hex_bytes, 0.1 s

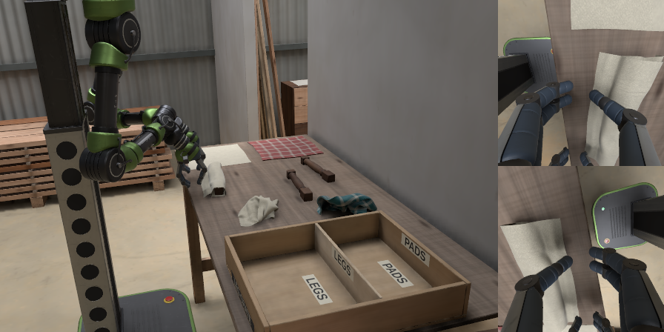R -235 642 1579, 9 100 1, -99 9 -12, 24, tips 0 -21 145, 12 20 146, -12 20 146. L -254 643 1733, 9 100 2, 99 -10 12, 24, tips 0 21 145, 12 -20 147, -12 -20 146. Base. Camera 685, -2 35 94, 100 4 0

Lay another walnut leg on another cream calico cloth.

7FA80D7EC800800800CEC8008008008008008008008008007FE7F97EB800800800CE8800800800800800800800800800800800800
